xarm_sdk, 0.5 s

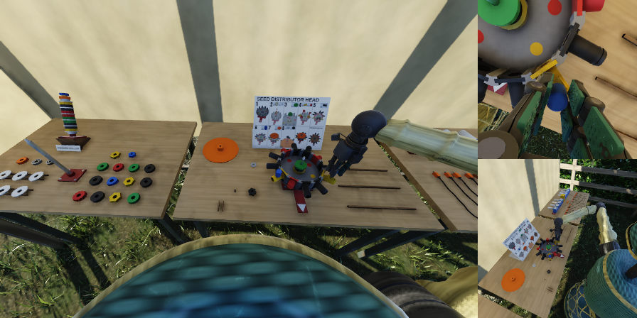R 519 -439 962, 0 0 -100, 7 -100 0, 22. Base. Head -4 48. Camera 129 -6 1492, 67 -4 -74, -6 -100 0
arm.set_servo_cartesian([518.9, -438.9, 961.5, 179.9, -0.1, 4.0])
arm.set_gripper_position(165)
base.move(0.0, 0.0, 0.0)
head.move(-3.7, 48.0)

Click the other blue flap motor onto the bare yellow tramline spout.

arm.set_servo_cartesian([517.2, -439.2, 951.4, 179.9, -0.1, 4.0])
arm.set_gripper_position(91)
